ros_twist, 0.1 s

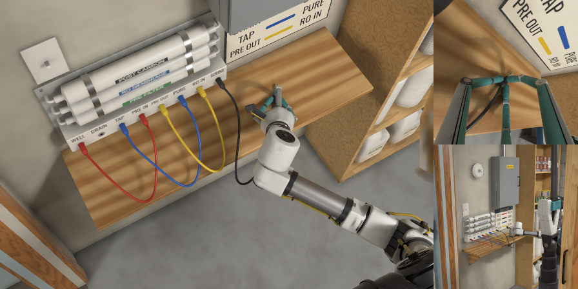R 644 -350 795, 67 -45 -59, -24 -88 40, 12, tips 0 -13 199, 8 5 198, -12 8 199. Base. Camera 61 162 2092, 37 -21 -90, -49 -87 0

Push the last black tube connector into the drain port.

twist: {linear: {x: 0.000, y: 0.000, z: 0.000}, angular: {x: 0.00, y: 0.00, z: 0.00}}
gripper: {position: 0.000}
thumb: {thumb_x: 0.000, thumb_y: 0.000, thumb_z: 0.000}
index: {index_x: 0.000, index_y: 0.000, index_z: 0.000}
middle: {middle_x: 0.000, middle_y: 0.000, middle_z: 0.000}
cmd_vel: {linear: {x: 0.000, y: 0.000}, angular: {z: 0.00}}
